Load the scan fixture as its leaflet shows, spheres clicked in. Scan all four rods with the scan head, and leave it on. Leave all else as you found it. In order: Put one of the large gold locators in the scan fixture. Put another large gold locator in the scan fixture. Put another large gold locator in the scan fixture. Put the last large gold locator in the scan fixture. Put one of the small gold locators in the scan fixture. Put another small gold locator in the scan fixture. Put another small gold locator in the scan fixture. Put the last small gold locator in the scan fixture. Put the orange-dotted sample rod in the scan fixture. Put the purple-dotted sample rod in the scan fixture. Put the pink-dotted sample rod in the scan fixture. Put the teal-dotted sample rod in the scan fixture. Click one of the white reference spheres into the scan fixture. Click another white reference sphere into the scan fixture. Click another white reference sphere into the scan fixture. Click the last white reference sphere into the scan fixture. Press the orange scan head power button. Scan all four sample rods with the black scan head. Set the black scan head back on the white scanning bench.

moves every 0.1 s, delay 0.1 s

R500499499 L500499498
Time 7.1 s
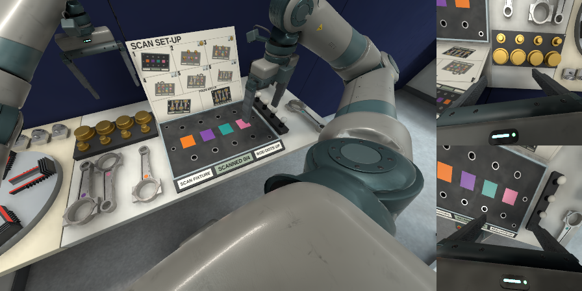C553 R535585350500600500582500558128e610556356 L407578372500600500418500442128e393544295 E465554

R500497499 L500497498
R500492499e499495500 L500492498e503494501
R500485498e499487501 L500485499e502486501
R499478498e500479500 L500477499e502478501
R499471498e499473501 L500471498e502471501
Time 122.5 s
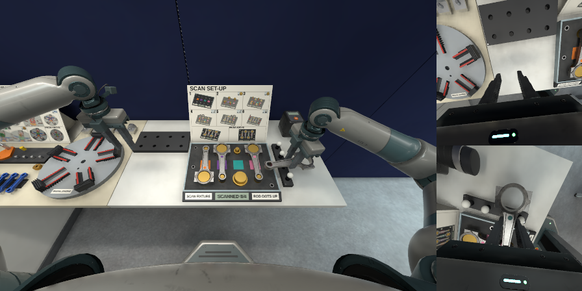C550 R574633339501600500510500400032e645582293 L406615346500600500600500500046e344553287 E500550

R456497504500543500500e473495537
R456498504500543500500e472492537
R457498504500543500500e470493536
R457497504501543500500e469496534
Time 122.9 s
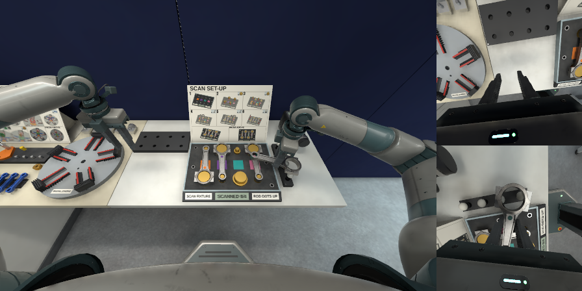C550 R560633340500600500462500407032e637581304 L406615345500600500600500500046e344552287 E500550

R457497504501543500500e468491534
R456497504500543500500e467496532
R456497503500543500500e464497531
R456497503500542500500e464494530
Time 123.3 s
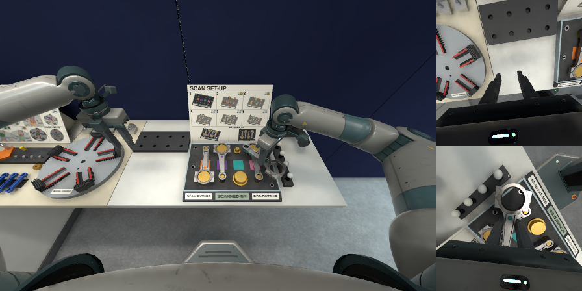C550 R546633342500600500424500435032e627579315 L406615345500600500600500500046e344552287 E500550

R457497503500542500500e464495528
R458500504500543500500e462499526
R459503503500541500500e462507522
R465509503500531500500e467512516
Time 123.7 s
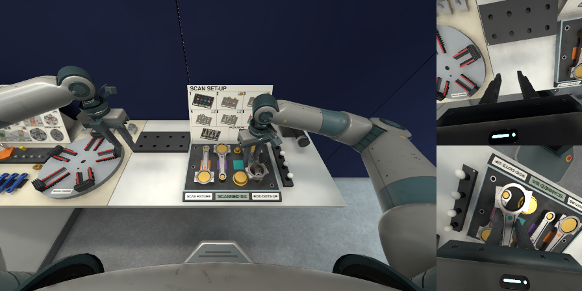C550 R532634343500600500402500478032e615578324 L406615345500600500600500500046e344552287 E500550

R473513501500518500500e474513510
R484512500e486512504
R493507499e493506502
Re498504500
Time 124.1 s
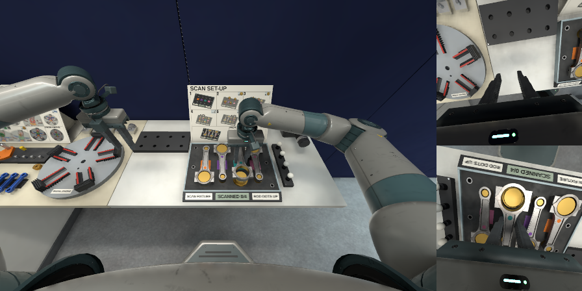C550 R524638344500600500400500499032e606582328 L406615345500600500600500500046e345552287 E500550

hold
hold
R501498499500501500500
hold
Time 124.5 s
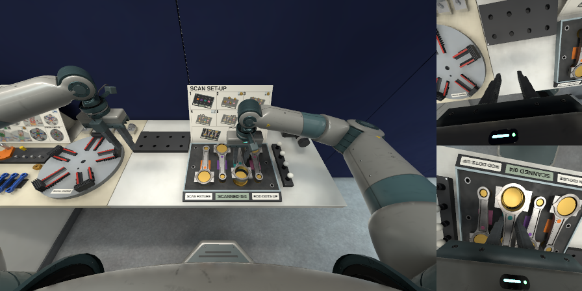C550 R523639344500600500400500499032e606583328 L406615345500600500600500500046e344552287 E500550

R501497499
hold
R501500499
R501506498
R501511498
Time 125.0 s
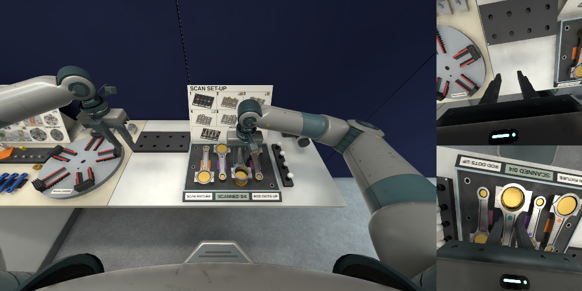C550 R523639344500600500400500500032e606583328 L406615345500600500600500500046e344552287 E500550

R501513498
R501512499
R501510499
R501509499
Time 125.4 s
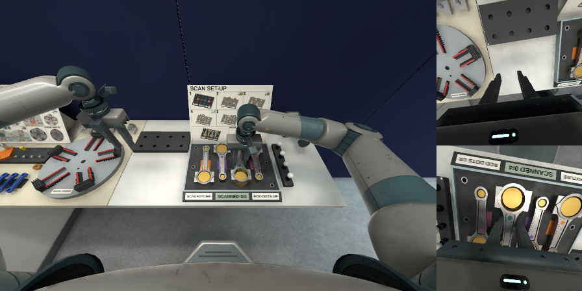C550 R523643344500600500400500500032e606585327 L406615345500600500600500500046e344552287 E500550

R501508500
R500505500
R500502500
hold
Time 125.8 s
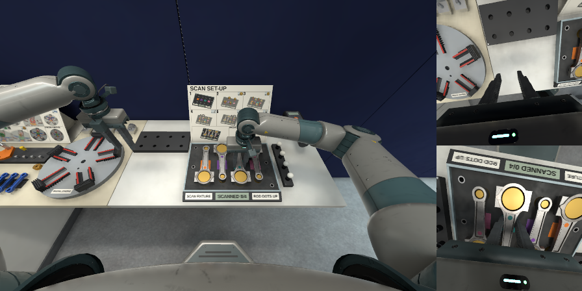C550 R523646344500600499400500500032e606587326 L406615345500600500600500500046e344553287 E500550

hold
hold
R500500499501500501514
hold
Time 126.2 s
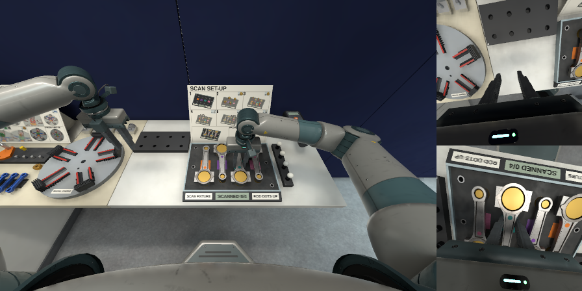C550 R523647344500600499400500500034e606587327 L406615346500600500600500500046e344552287 E500550

hold
hold
R501493499
R501481499
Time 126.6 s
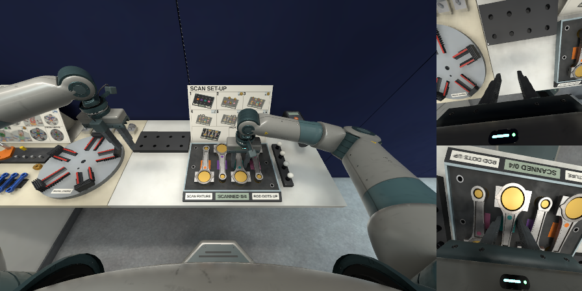C550 R523647344500600500400500500046e606588326 L406615345500600500600500500046e344553287 E500550

R506467498
R514455495e513469504
R530456492e527457498
R547468486e544460485
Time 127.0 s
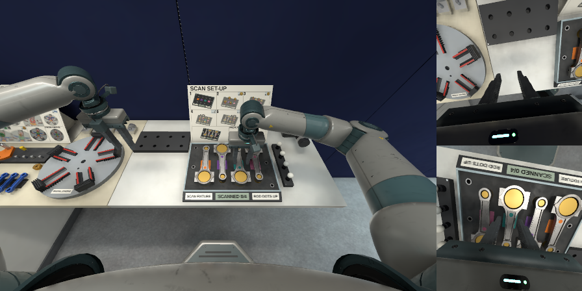C550 R526637343499600500400499500046e608583327 L406615345500600500600500500046e345553287 E500550

R562483482499500500492
R570493479499500500500
R572497479
R572499479
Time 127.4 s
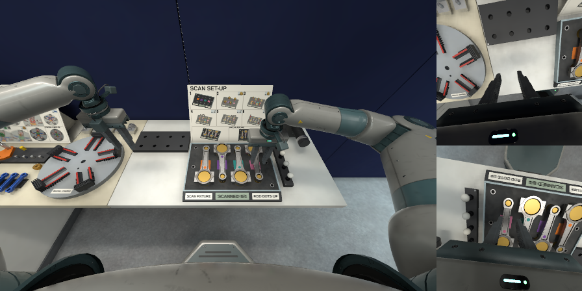C550 R541631339499600500400499500038e624573320 L406615345500600500600500500046e344552287 E500550

R571500479
R570501479
R561504481
R548510485
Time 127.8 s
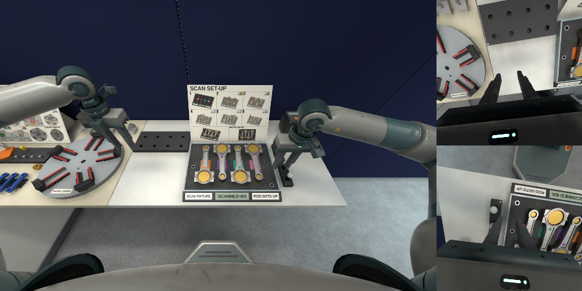C550 R567631332499600500400499500038e643570301 L406615346500600500600500500046e344552287 E500550

R531512490
R517510495
hold
hold
